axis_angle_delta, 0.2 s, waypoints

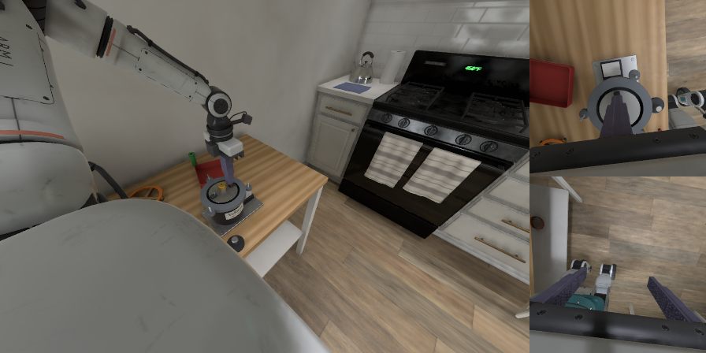R 312 -203 355, 0 0 -100, 0 -100 0, 128. L 356 453 154, 1 1 -100, -1 -100 -1, 0. Base. Head 45 42. Camera 128 58 563, 53 53 -67, 71 -71 0

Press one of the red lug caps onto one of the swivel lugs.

right position: 0.1 0.1 0.0; rotation: -0.43 0.90 0.00 0.1
left position: 0.0 0.0 -1.2; rotation: -0.89 0.37 0.26 0.2
base: 0.0 0.0 0.0
